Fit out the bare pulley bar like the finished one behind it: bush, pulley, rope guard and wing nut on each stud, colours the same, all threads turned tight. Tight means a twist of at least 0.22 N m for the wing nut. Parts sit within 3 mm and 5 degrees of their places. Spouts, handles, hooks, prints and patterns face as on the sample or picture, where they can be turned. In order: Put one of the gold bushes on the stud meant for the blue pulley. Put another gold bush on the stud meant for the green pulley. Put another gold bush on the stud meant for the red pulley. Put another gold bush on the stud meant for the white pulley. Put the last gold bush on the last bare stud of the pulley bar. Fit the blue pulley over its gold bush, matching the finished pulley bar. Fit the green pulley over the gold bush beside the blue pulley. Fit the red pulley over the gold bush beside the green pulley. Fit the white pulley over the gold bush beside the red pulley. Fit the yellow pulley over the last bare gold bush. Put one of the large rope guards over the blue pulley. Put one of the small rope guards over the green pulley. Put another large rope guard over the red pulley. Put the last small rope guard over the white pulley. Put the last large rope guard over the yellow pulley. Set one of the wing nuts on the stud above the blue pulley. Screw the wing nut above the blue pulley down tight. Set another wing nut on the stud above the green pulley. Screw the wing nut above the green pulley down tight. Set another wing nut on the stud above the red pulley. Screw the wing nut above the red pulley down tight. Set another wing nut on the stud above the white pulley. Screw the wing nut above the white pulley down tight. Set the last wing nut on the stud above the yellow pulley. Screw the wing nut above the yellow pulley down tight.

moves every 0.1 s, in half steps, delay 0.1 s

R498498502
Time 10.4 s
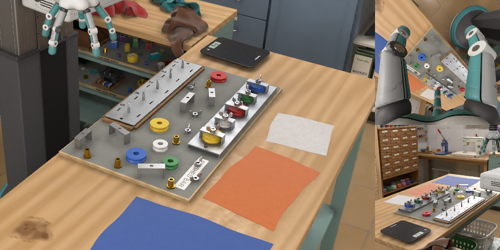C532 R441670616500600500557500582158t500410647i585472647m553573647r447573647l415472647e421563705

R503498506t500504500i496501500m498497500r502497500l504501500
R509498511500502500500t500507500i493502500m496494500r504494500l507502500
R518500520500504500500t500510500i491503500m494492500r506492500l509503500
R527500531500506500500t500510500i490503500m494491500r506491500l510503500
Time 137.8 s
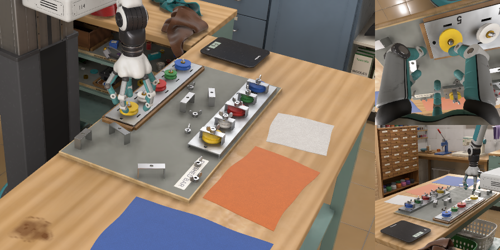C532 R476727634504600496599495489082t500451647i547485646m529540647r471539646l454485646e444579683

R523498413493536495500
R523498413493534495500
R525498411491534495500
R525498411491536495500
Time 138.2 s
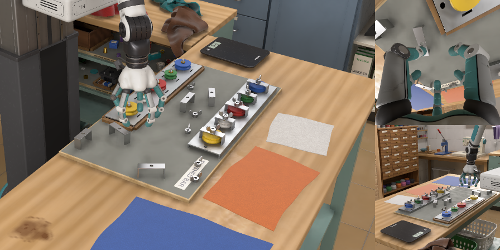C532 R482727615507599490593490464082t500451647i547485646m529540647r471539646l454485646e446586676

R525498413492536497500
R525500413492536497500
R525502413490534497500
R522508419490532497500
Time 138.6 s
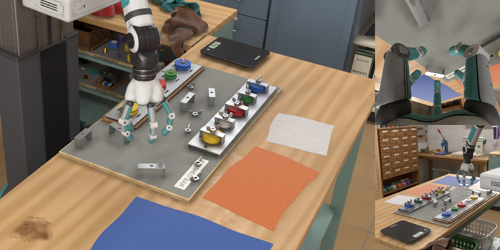C532 R487727595505598483579486441082t500451647i547485646m529540647r471539646l454485646e449595669

R519514432492530499500
R511522457494522499500
R506524481496514498500
R500516496
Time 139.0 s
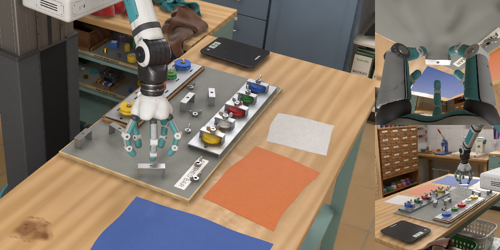C532 R491731583502597478567482428082t500451647i547485646m529540647r471539646l454485646e452603664

hold
R498498502
hold
hold
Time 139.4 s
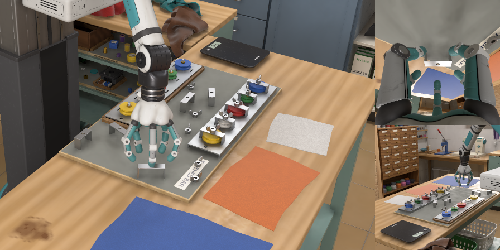C532 R491733582502597477565481427082t500451647i547485646m529540647r471539646l454485646e452604664

hold
R500514504
R501528506
R501534506
R498528504
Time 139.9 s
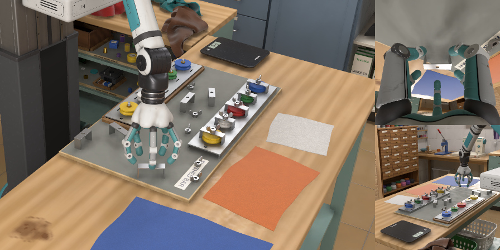C532 R491737583502597477566481427082t500451647i547485646m529540647r471539646l454485646e453607663

R498516502
hold
hold
Rt500502500i499500500m499499500r501499500l502500500
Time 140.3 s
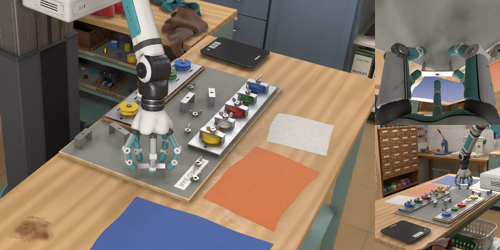C532 R491740583502597477566481427082t500451647i547485646m529540647r471539646l454485646e454608662

Rt500505500i496501500m497496500r503496500l505501500
hold
Rt500505500i496501500m497496500r503496500l505502500
Ri496501500m497497500r503497500
Rt500503499m497497499r502497499l504502499
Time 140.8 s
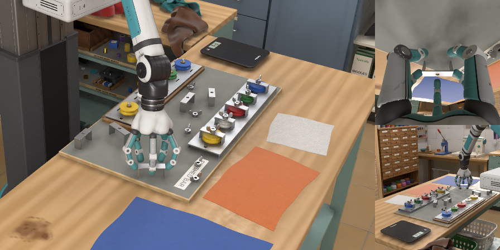C532 R491740583502597477566481427072t500457647i542486646m527536647r474535646l458486647e454608662

Rt500503499i495502499m496495499r503496499l506502499
Rt500505499i495502499m495494498r504495499l508503498
hold
Rt500498501i501499501m498499500r499502501l501501500
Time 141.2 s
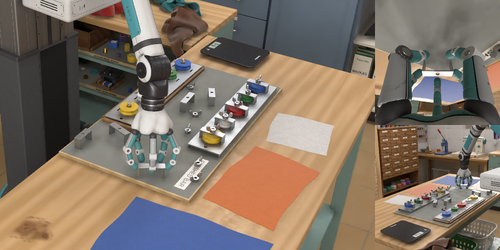C532 R491740583502597477566481427064t500462646i537488645m527535646r478531645l460486646e454608662

Ri503499501
R498496502l501502500
R498484502m497498500
R500466504500502500500
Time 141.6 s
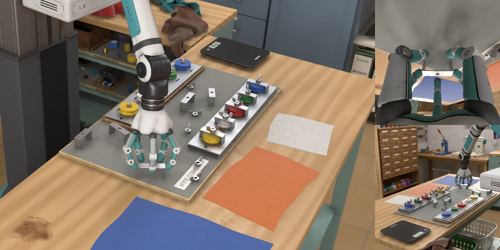C532 R491739583502597477566481427069t500458647i540487646m527536647r476533647l459486647e453607662

R502442520500506500500m496497499l502502500
R504430540500508500500m496497499l503503500
R507440570500508500500
R512460593500510500500m496497499l504503499
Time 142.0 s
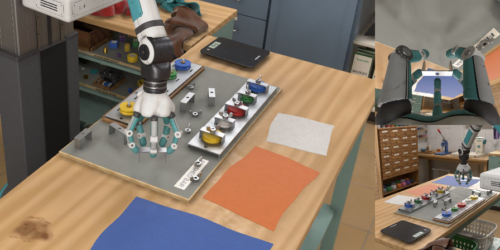C532 R492727591501597477562481424069t500458647i540487646m526535647r476534647l458486647e452596670

R515480605500512500500m496496499
R515492607502510500500l505503498
R513498607502510500500
R513498607502510500500
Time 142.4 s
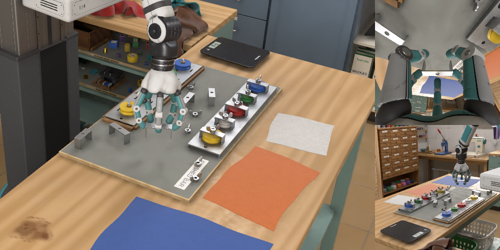C532 R496724614500597477555481419069t500458647i540487646m526535647r476534647l458487647e454586681

R514500609502510500500m495496499l505503499
R513500607502510500500l506503498
R512498607502512502500m495495498
R512498607500512500500
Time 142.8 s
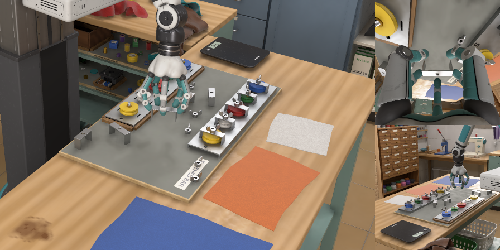C532 R499724637497597478549482415069t500458647i540487646m526535647r476534647l459487646e457581692

R513498607500510500500m494495498l506503499
R513500607502510500500
R513498605502510500500l507504499
R511498605502510500500m494495498
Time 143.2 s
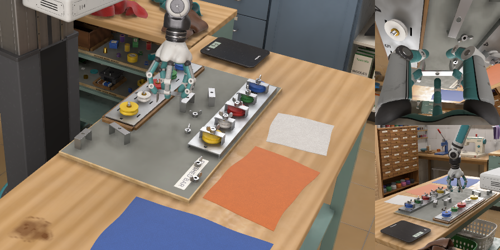C532 R502725660495597478542482411069t500458647i540487646m526535647r476534647l458486647e459577703

R512498607502510500500
R512500607502512500500l508504498
R513500605502512500500
R513498605502510498500m493494498
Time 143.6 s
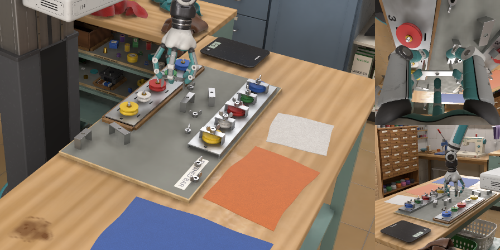C532 R505724683494597478535482408068t500458647i540487646m526535647r476534647l459486647e462575714

R511498605502510498500l508505498
R511498605502510500500
R513500605502510500500l509505498
R513500607504510500500
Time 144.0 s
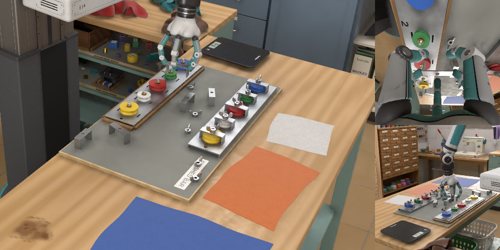C532 R508725705493597479528482406068t500458647i540487646m526535647r476534647l459486647e464574725

R512500607504510500500l509506497
R513504603502510500500
R512518593502510500500
R509532580502510500500m492494498
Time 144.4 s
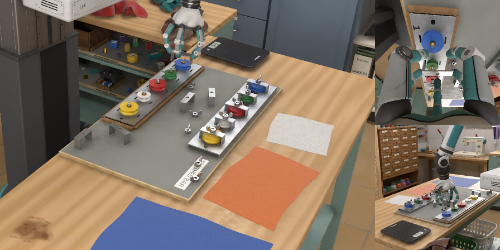C532 R511726728491598480521482404069t500458647i540487646m526535647r476534647l459486647e467576735

R505536548502508500500m492493498l509506497
R502534520
R500520502502502498500
Rm491493497
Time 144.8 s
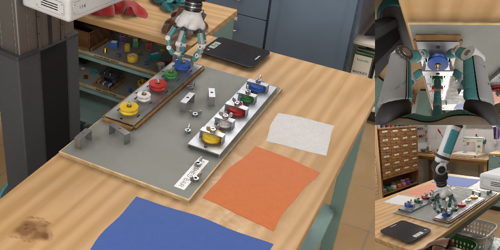C532 R512733734490598481517483403069t500458647i540487646m526535647r476534647l460487646e472581739

Rm491492497
hold
R498498500l509506498
hold
R498498500498500502500m490492497
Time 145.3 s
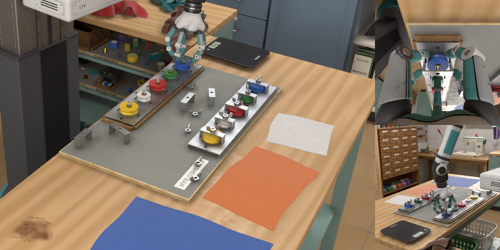C532 R512733734491598481517483403069t500458647i540487646m526535647r476534647l459487647e472581739

R498500502494500503500
R500504502m490491496l510507497
R498508502
R498510500
